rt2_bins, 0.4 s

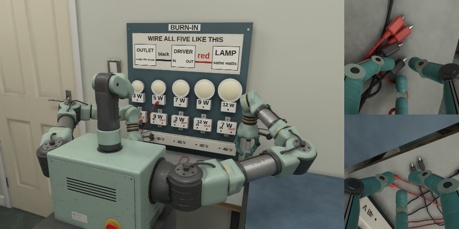R 509 -350 133, 12 -1 -99, -60 80 -8, 24, tips 0 -20 147, 17 10 147, -17 10 147. L 452 148 26, -30 -26 -92, -69 -60 40, 24, tips 0 20 147, 17 -10 146, -17 -10 147. Base. Camera -505 -367 583, 91 32 -28, 34 -94 2

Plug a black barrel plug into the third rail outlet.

0 128 128 128 128 128 128 212 128 128 128 128 128 128 128 128 128 128 128 127 128 128 128 227 128 124 129 126 130 129 132 131 128 128 128 128
